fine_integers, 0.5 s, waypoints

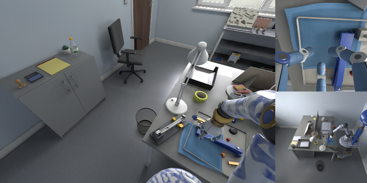R 437 20 122, -2 -1 -100, 86 -51 -1, 31, tips 0 -23 146, 20 12 146, -20 12 147. Base. Head 31 46. Camera 9 193 764, 59 36 -72, 52 -85 0
43733,2041,12177,-27257,-15599,416,3070,0,-2348,14619,2038,1168,14642,-1999,1153,14669,0,0,0,5496,7990

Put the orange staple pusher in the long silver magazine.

43743,-5805,12243,-30328,-5954,-1699,3132,0,-2385,14631,2109,1224,14625,-2031,1174,14613,5,0,2,5492,7990
